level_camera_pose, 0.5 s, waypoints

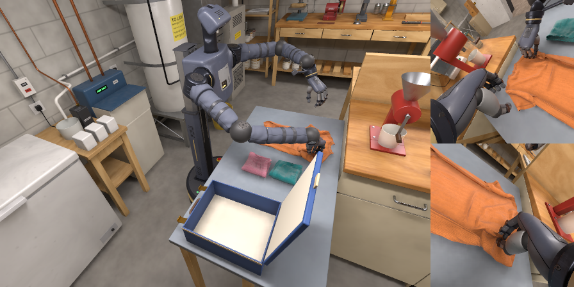R 428 818 857, 3 100 4, 66 -5 75, 1, tips 16 41 123, 21 56 125, 4 57 125, -13 53 122, -28 56 109. L 488 662 1087, 0 100 0, -47 0 88, 39, tips 15 -20 124, 21 -74 125, 4 -74 125, -13 -75 122, -27 -77 109. Base. Camera 854, -6 64 77, 100 9 0
R607704464503600504566495575001t500500500i500500500m500500500r500500500l500500500 L622666522500600500453500588039t500500500i500500500m500500500r500500500l500500500 B500500500

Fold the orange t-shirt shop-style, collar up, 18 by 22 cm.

R609700467500600500562500578000t500502500i500497499l500501500
